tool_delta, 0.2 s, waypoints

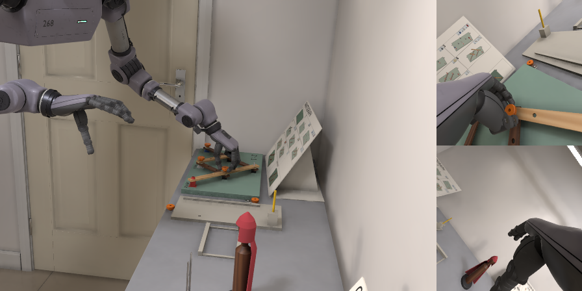R -234 344 1088, 66 71 -26, 75 -64 14, 96, tips 15 -12 123, 26 105 124, 5 106 125, -16 106 122, -40 102 103. L 63 628 1658, -1 100 1, -96 -1 29, 19, tips 14 -29 124, 22 -62 125, 5 -63 124, -12 -43 55, -28 -40 50. Base. Camera 690, 2 31 95, 100 -6 0

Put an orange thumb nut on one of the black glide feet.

R499500500500500500500i500500500m500500500r500500500 L501501501500502552485t501488497i500506498m500503499r500500500l500500500 B500500500
